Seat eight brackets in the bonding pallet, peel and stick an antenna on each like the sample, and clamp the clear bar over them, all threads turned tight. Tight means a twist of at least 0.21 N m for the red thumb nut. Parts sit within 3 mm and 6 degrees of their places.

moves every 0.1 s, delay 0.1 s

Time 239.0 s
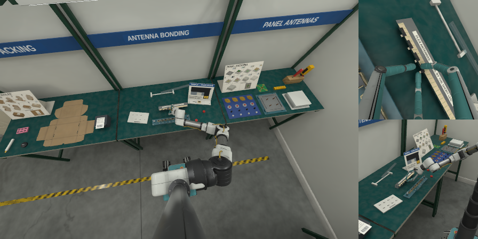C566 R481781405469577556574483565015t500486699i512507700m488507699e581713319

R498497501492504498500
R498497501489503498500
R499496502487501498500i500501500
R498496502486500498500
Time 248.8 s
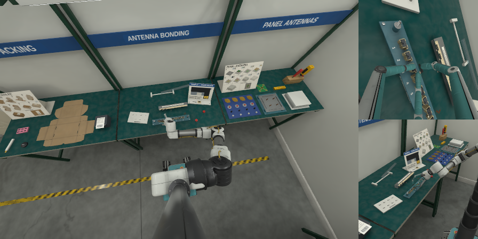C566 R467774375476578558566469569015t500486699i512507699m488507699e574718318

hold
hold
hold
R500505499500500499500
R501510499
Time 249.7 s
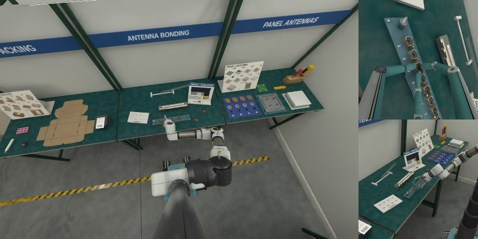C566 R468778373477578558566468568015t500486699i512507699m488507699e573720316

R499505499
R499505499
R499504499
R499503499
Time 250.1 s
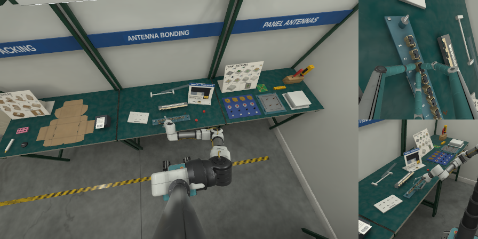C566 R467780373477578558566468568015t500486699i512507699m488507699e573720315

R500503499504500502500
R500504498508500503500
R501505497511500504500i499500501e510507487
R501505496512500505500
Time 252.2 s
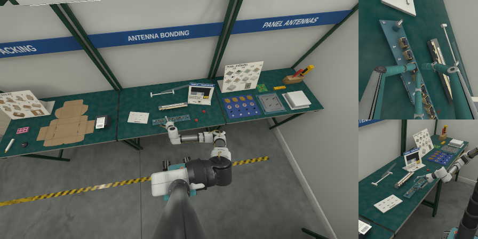C565 R469775376471566570567462563015t500486699i512507699m488507699e578722311

R494496562503496502500e494484520
R493501562503496502500e491486518
R494508552503496501500e490491513
R496511539e490496507
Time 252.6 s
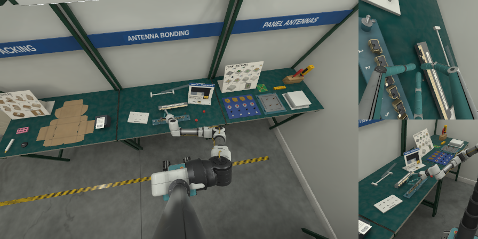C566 R467774394468563571566461565015t500486699i512507699m488507699e576718317

R497511521e493500503
Re497500501
R499502503
hold
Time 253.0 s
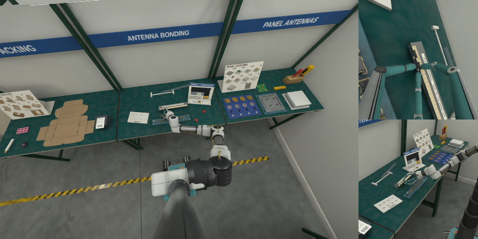C566 R466778402466562571564460565015t500486699i512507699m488507699e573717318

hold
hold
R499503500501500501500
R499506501
R499509502
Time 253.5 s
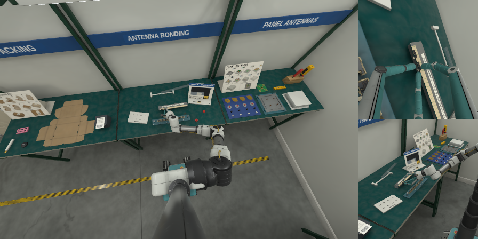C566 R466778402466561571565460565015t500486699i512507699m488507699e573717319

R499508502
R498507501
R497505501
R496502501
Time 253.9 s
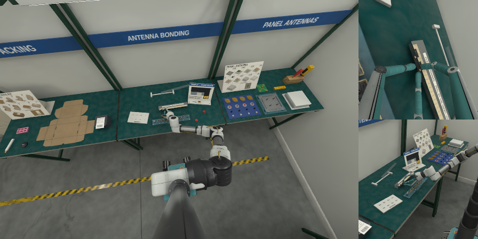C566 R465781403466561571565460565015t500486699i512507699m488507699e572718317

R496500502
R497499501
hold
hold
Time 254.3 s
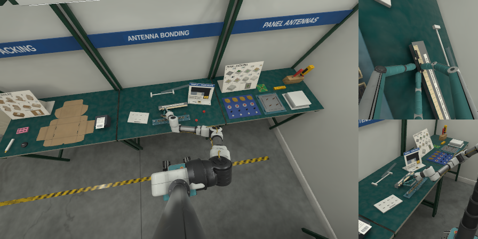C566 R464781404465561571565460565015t500486699i512507699m488507699e571719318

hold
R499498501493501496500
R498497503486501493500e490477524
R497495504481501491500
R496495503481500491500
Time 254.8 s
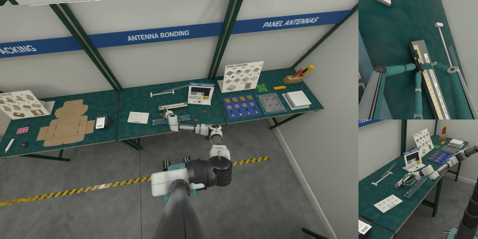C566 R464782405469567567564463567015t500486699i512507699m488507699e569717320

R496495501483500492500
R497495500484500492500
R497496501486500493500
R497496501488500494500i500499500
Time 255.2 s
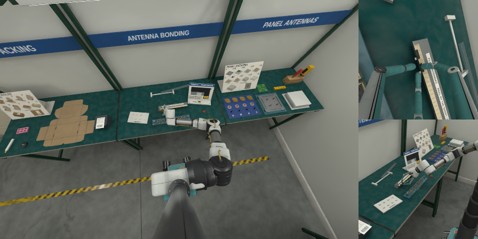C566 R464781404475581553561471573015t500486699i512508700m488507699e565708328

R497497501490500495500
R497497500492500496500
Ri499498500
hold
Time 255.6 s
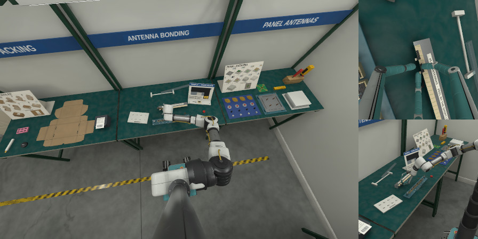C566 R464781404479587544560475576016t500486699i513508699m488507699e560704332

hold
Ri499497500
hold
Ri498497500
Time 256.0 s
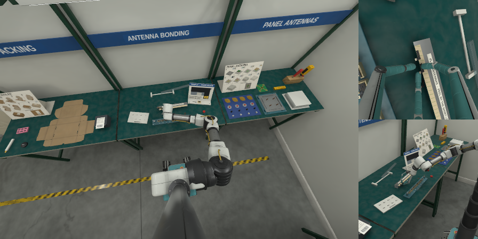C566 R464781404480588543560476577016t500486699i513508700m488507699e559703332

hold
hold
hold
R500499499
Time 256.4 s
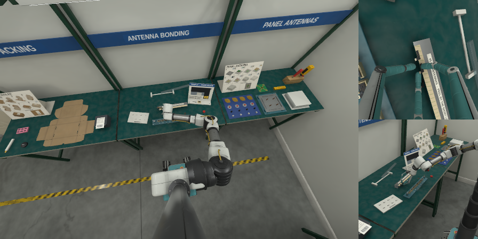C566 R464781404480588543560476577015t500486699i512507700m488507699e559703332

R500499498504500502500i498497499
R501499498508500504500e514507494
R502499497513500506500
R503499497514500507500
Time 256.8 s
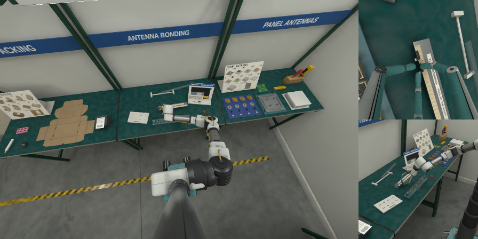C566 R464780404478586547560474575014t500486699i511505699m488507699e561704331

R503500497511500505500i501501500
R503499499507500503500i501502500
R502498499
R503497500
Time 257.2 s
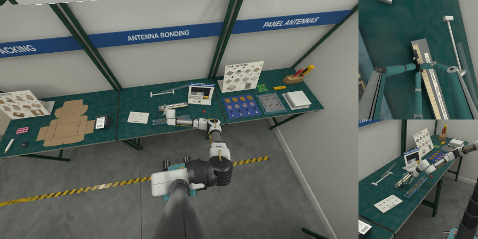C566 R465780405474579556562469572014t500486699i512506699m488507699e566708328

R503495500
R502493499
R501490498
R500489498
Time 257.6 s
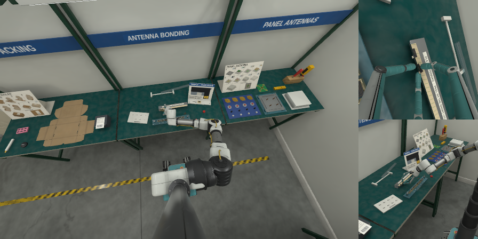C566 R466779405474578557562469572015t500486699i512506699m488507699e567708328

R500491498
hold
hold
hold
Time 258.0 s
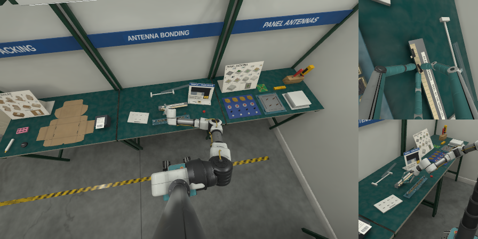C566 R466777405474578556562469572015t500486699i512506699m488507699e568707328

R499498499
hold
R498498497
R496497488500501500500e501500499
R493496476500503500500e499504497
R490496463500506500500e497509494
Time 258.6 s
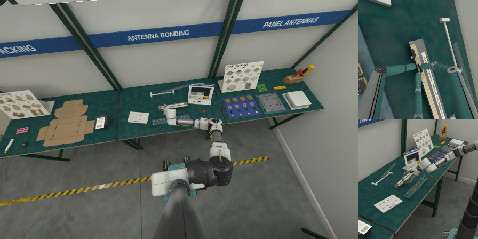C566 R465776403474578557562469572015t500486699i512506699m488507699e568707328

R488495455500507500500e494513491
R487495450500508500500e492516490
R487494449500508500500e489517489
R487494449500508500500e487517489
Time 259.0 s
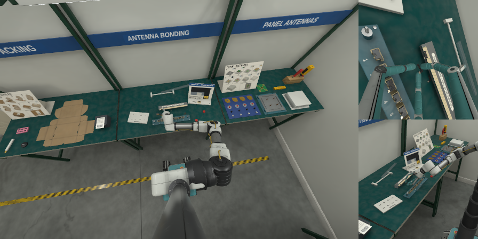C566 R462775390478578558567469567015t500486699i512507699m488507699e566711326

R487495450500508500500e485517488
R489498458501507500500e486515489
R492501467501506500500
R495502479
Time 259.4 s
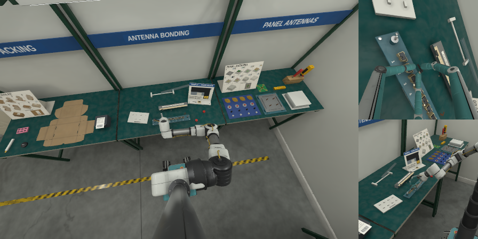C566 R459774376482578560573469561015t500486699i512507699m488507699e562716322

hold
R498500495
hold
hold
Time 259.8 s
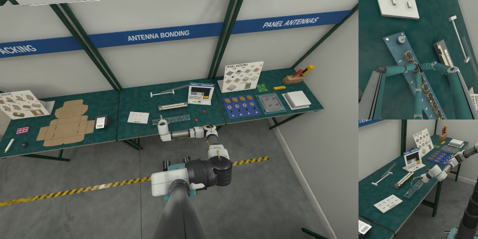C566 R459775372484578561574469559015t500486699i512507699m488507699e561718320

hold
R500505499500500499500
R500510500499501499500
R500512499
R499510500
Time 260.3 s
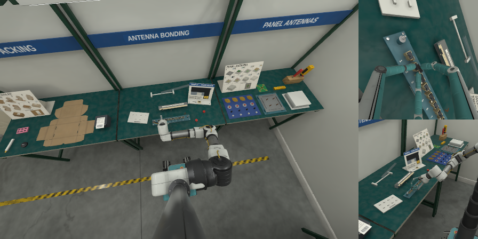C566 R459776372484578561574469559015t500486699i512507699m488507699e560719320

R500507499
R500506499
R500505499
R500505499
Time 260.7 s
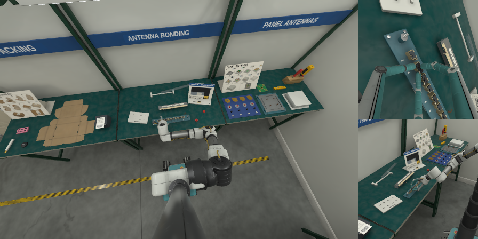C566 R459779372485578560574469559015t500486699i512507699m488507699e560720319

R499504499
R499504499501500500500
R499503498505500501500e503501498
R500504497509500502500
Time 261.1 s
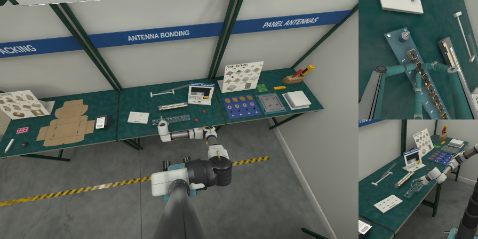C566 R459781372485578560574469559015t500486699i512507699m488507699e559721319

R501504497512500503500
R501504496512500503500i500500501
R501502496509500502500
R501499495506500501500t500503499i496498499m503497499
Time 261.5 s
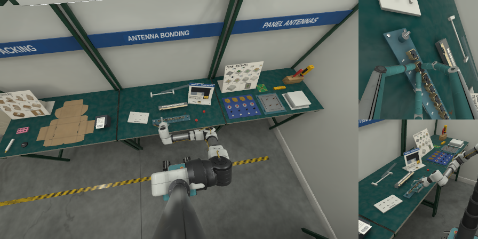C565 R459781372483571568575465556016t500485699i513507699m489507699e561722317

R502496495t500501500i498499499m499499500
R502495494
R502493494
R501491495
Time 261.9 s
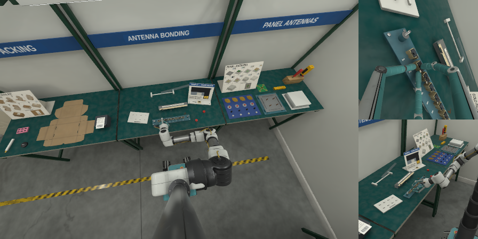C566 R460781371483568572576463554013t500487699i511507699m489506699e562724315

R501488496501500500500
R501487497502500501500i501500500e504497504
R500490498e504497504
Re503497503
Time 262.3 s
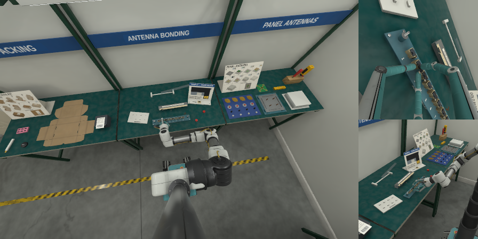C566 R460778370482567572576462554014t500487699i512507699m488506699e563723315

hold
hold
hold
R498494503494497498500
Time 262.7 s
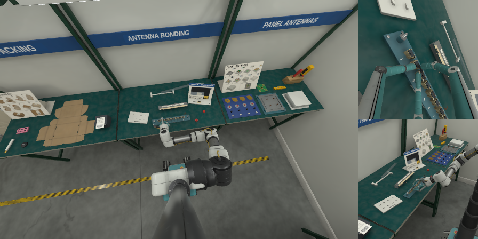C566 R460776370482566573576463553014t500487699i512507699m488506699e563723316

R496490506489494496500
R495489509486492496500
R495493507487492496500
R497497504
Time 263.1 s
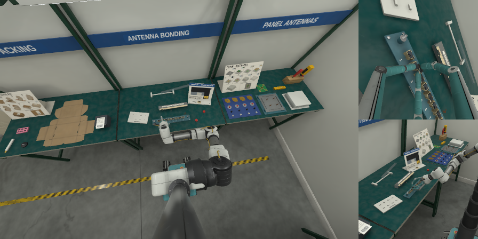C566 R459775371480574564571466561014t500487699i512507699m488506699e564720319

hold
R499499500498499500500
hold
hold
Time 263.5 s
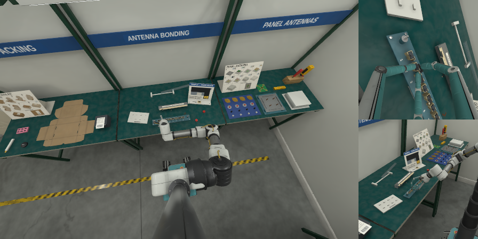C566 R459775372479578559569468565014t500487699i512507699m488506699e564717321

R499499499
R499500499
R499505499500501499500
R500510499
R500511499
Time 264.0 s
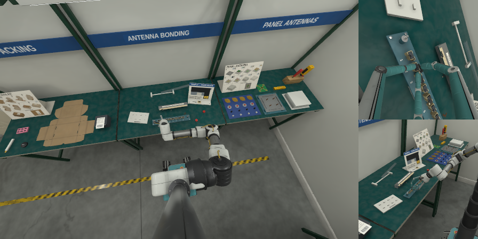C566 R459776372479578559569469565014t500487699i512507699m488506699e564717321

R500510499e500501500
R499507499
R499506499
R499505499
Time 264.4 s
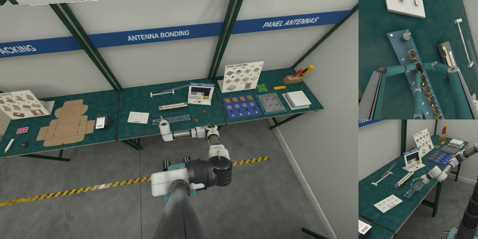C566 R459779372480578559569468565014t500487699i512507699m488506699e563718320

R499505499
R499505499
R499504499
R500504498504500502500
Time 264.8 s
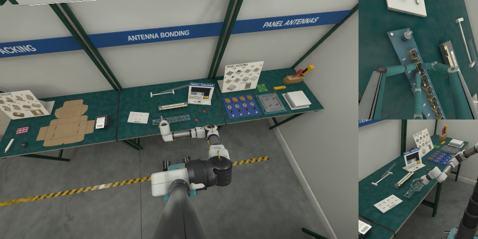C566 R459780372480578559569468565014t500487699i512507699m488506699e563718320

R500504497508500503500
R501505496511500504500i499500501
R501504496512500504500m499500501
R501501496510500503500
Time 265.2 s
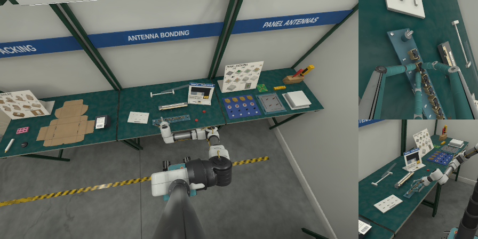C565 R459781372478573565570466562016t500487699i514508700m488507699e564720318

R502498495i497499500e506502496
R503495495
R503494495i497498499
R503493495
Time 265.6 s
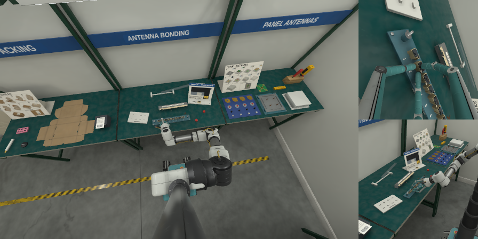C566 R460780371476567570571463560015t500487699i512507700m487507700e566722316

R502491496i500500499
R501488496501500500500
R500487497i501501500
R500490497502500501500
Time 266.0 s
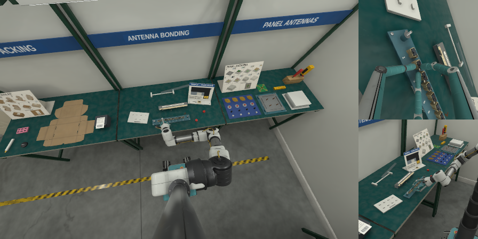C566 R460778370476567570571463560014t500487699i511507699m487507700e567722316

hold
hold
R499498499
hold
hold
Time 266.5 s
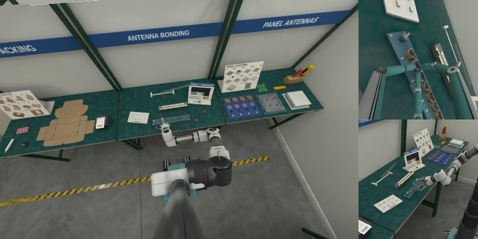C566 R460776370476566571571463559015t500487699i512507699m487507700e568722315

R498495512500499500500
R497492525501497500500e503487512
R496490543502495500500e504481517
R495492555503494501500e504478520
R494496562503493501500e502480518
